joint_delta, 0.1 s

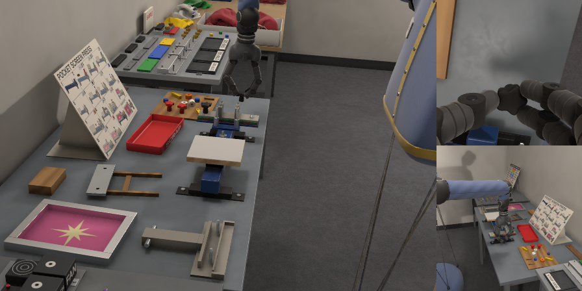R joints 73 81 -83 113 -81 -7 -64, 567 -586 121, 1 0 -100, -100 -9 -1, 20, tips 0 -22 176, 15 20 178, -15 19 178. Torso joints 775. Base. Camera 476 1348 801, 8 -90 -42, -99 -11 5

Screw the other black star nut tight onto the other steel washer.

R519497489528491504366485t500516493i500486495m500486495 B500500500
